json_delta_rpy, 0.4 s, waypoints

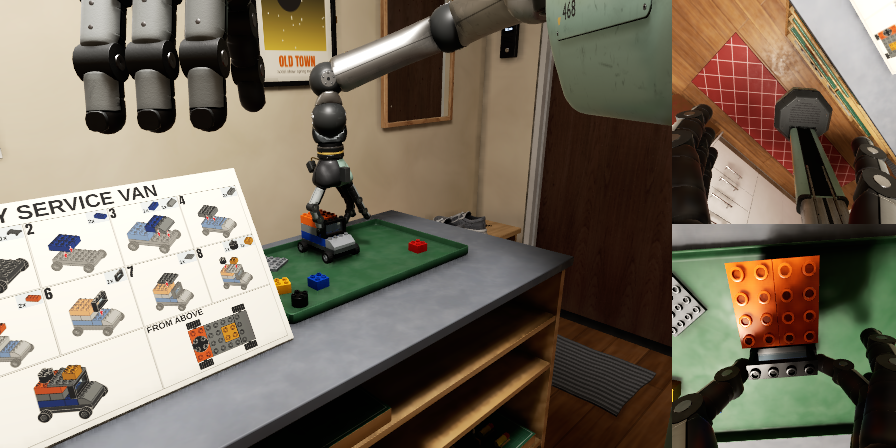R 461 -540 92, -1 -3 -100, -70 -71 2, 57, tips 0 -39 144, 23 78 145, 0 35 146, -23 84 143. L 437 207 395, 0 0 -100, 0 -100 0, 126, tips 0 76 145, 23 -74 147, 0 -74 147, -23 -74 147. Base. Camera 339 474 397, 11 -95 -29, -99 -10 -4

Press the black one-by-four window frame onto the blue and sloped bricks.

{"right": {"position": {"x": 0.1, "y": -0.8, "z": -1.3}, "rotation": {"roll": 0.1, "pitch": 0.2, "yaw": -0.1}, "grip": 0.62, "thumb": {"thumb_x": 0.0, "thumb_y": -22.8, "thumb_z": 4.2}, "index": {"index_x": 0.0, "index_y": 19.1, "index_z": -11.5}, "middle": {"middle_x": 0.0, "middle_y": 17.8, "middle_z": 4.3}, "ring": {"ring_x": 0.0, "ring_y": 12.6, "ring_z": -8.8}}, "left": {"position": {"x": 0.1, "y": -0.4, "z": -0.2}, "rotation": {"roll": 0.0, "pitch": 0.0, "yaw": 0.1}}, "base": {"forward": 0.0, "left": 0.1, "turn_left": 0.0}}
